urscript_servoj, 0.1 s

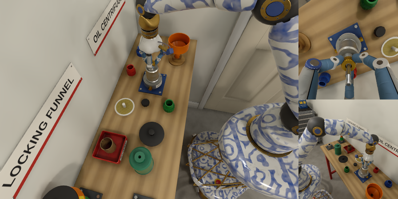R joints 33 33 -6 82 4 65 -58, 471 -320 148, -1 0 -100, 95 30 -1, 23, tips 0 -19 145, 18 7 145, -15 13 145. Torso joints 524. Base. Camera 474 164 665, 3 -51 -86, -100 4 -6
servoj([0.5846, 0.5816, -0.1120, 1.4381, 0.0639, 1.1307, -1.0135])
rq_move(214)
set_thumb([0.000, -0.019, 0.145])
set_index([0.018, 0.007, 0.145])
set_middle([-0.015, 0.013, 0.145])
set_torso([0.524])
set_base([0.000, 0.000, 0.0000])

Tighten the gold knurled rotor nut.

servoj([0.5696, 0.5798, -0.1359, 1.4406, 0.0787, 1.1322, -0.9116])
rq_move(240)
set_thumb([0.000, 0.000, 0.135])
set_index([-0.013, 0.001, 0.127])
set_middle([0.006, -0.012, 0.127])
set_base([0.000, 0.000, 0.0001])
